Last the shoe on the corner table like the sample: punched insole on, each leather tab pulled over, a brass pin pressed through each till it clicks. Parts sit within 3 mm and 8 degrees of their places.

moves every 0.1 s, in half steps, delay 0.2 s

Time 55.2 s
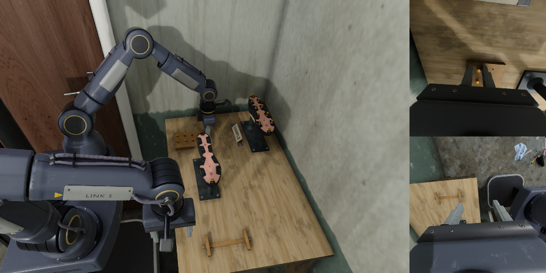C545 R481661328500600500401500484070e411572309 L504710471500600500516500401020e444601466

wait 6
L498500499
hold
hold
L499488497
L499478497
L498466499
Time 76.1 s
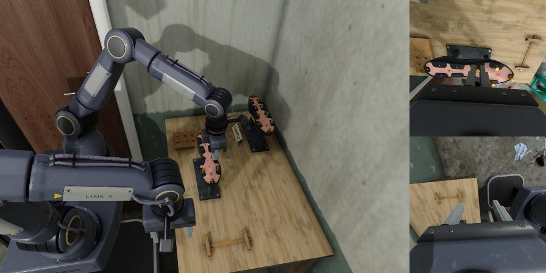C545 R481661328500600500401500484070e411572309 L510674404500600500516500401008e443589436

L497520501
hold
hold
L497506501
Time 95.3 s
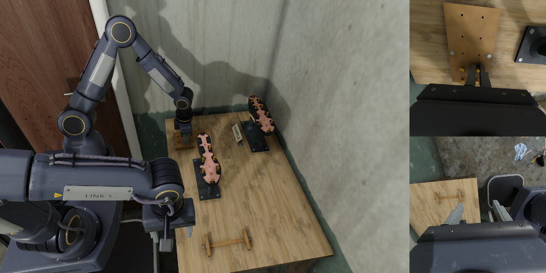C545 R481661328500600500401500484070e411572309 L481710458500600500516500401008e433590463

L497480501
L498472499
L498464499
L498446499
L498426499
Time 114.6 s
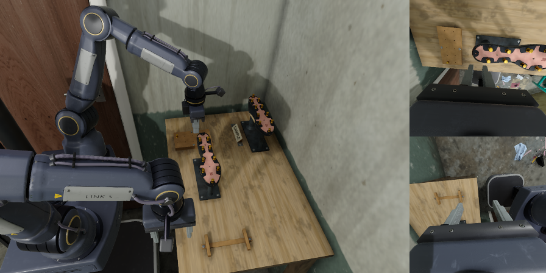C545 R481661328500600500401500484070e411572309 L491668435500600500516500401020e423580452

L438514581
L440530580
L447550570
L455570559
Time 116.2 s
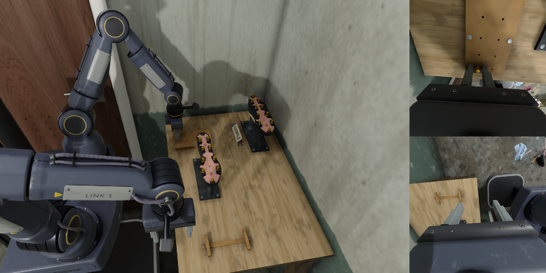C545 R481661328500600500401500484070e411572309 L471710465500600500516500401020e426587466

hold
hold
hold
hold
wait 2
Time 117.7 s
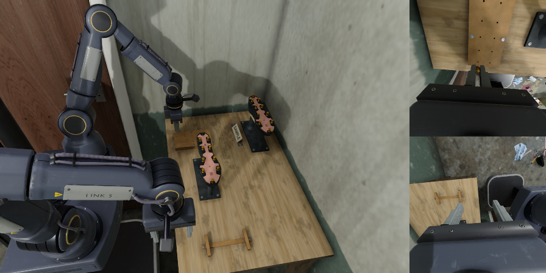C545 R481661328500600500401500484070e411572309 L471697465500600500516500401008e419583464

L524400475
L538408463
L553430447
L564450435
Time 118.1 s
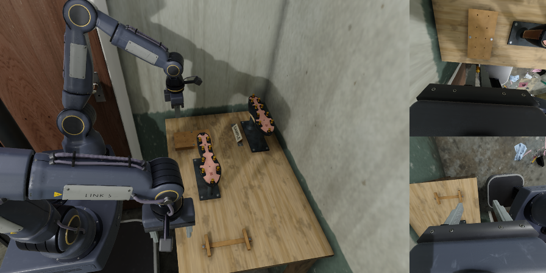C545 R481661328500600500401500484070e411572309 L474675461500600500516500401008e407578461

L572472426
L574488427
L568500432
L554508445
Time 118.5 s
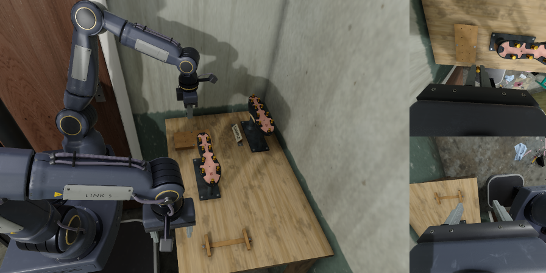C545 R481661328500600500401500484070e411572309 L488666447499600500516500401008e415578458

L535520463
L518528481
L503520495
hold
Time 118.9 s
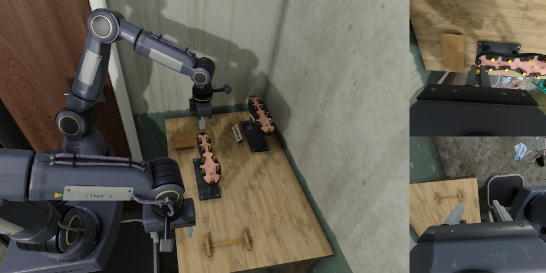C545 R481661328500600500401500484070e411572309 L499669436499600500516501401008e427582453

hold
hold
L500504500
L500510500
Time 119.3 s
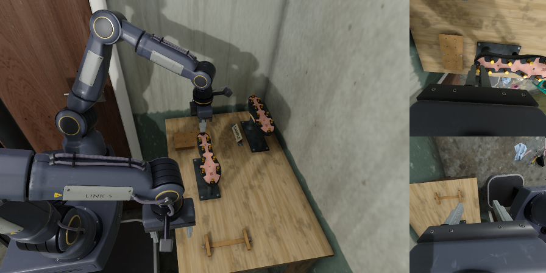C545 R481661328500600500401500484070e411572309 L499671436500600500516500401008e429583453

L499514502
L497514501
L497516501
L497518501
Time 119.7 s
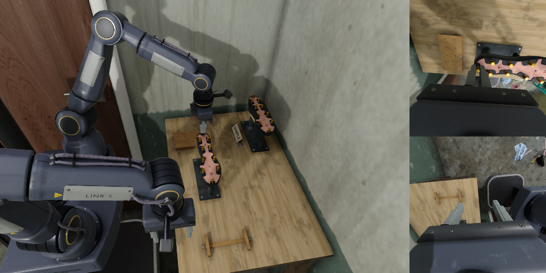C545 R481661328500600500401500484070e411572309 L499673436500600500516500401008e429583453

L497522501
L497524501
L497520501
hold
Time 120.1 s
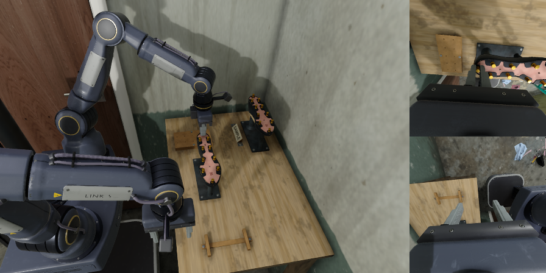C545 R481661328500600500401500484070e411572309 L499676436500600500516500401008e431584453

hold
L499508502
L497500501500500500512
L497498501
hold
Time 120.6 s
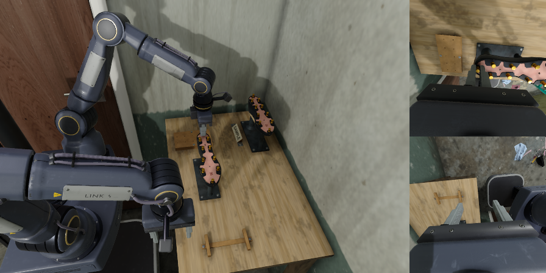C545 R481661328500600500401500484070e411572310 L499676436500600500516500401008e431584453

hold
L497496501
hold
L498496499500500500540
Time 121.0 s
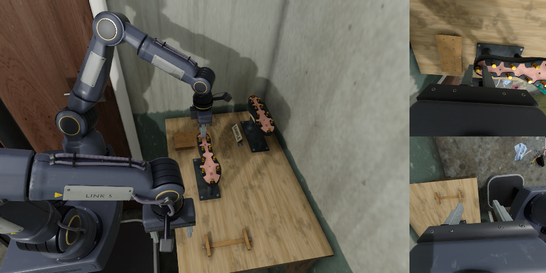C545 R481661328500600500401500484070e411572309 L499676436500600500516500401020e430584453

L500482500
L497464501
L489440505
L479424513
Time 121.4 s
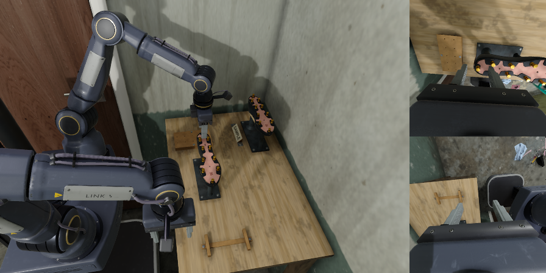C545 R481661328500600500401500484070e411572309 L499673436500600500517500401056e430583453

L459428528
L439438540
L428452545
L431464545
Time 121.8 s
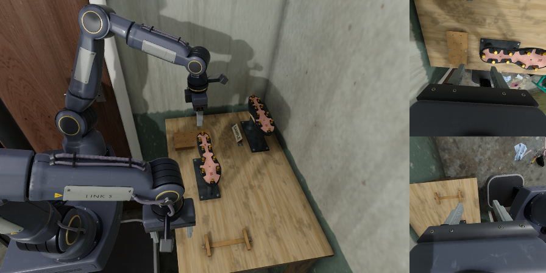C545 R481661328500600500401500484070e411572309 L495660439500600500516500401060e421579454

L445474535
L463482523
L479490513
hold
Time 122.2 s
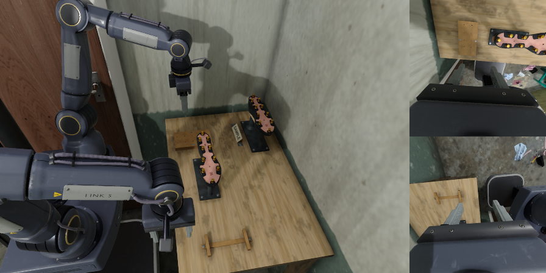C545 R481661328500600500401500484070e411572309 L480651449500600500516500401060e405576457

hold
hold
hold
hold
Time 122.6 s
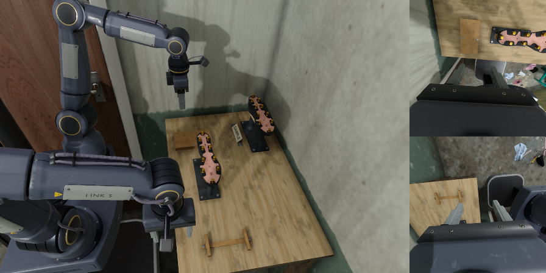C545 R481661328500600500401500484070e411572309 L479651450500600500517500401060e403575457

hold
hold
hold
hold
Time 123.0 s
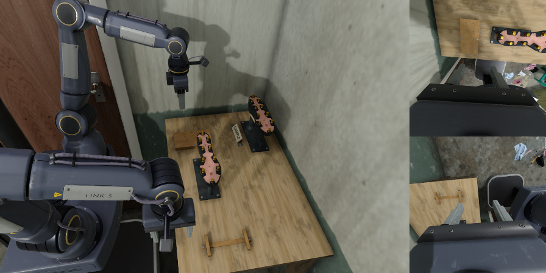C545 R481661328500600500401500484070e411572309 L479651450500600500516500401060e403575457

hold
hold
hold
hold
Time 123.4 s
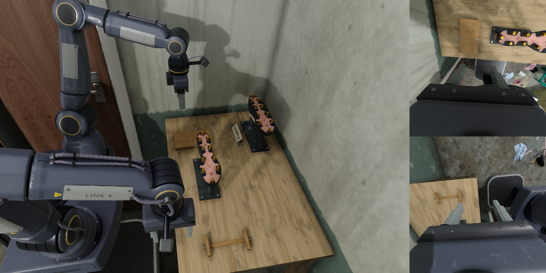C545 R481661328500600500401500484070e411572309 L479651450500600500516500401060e403575457

done
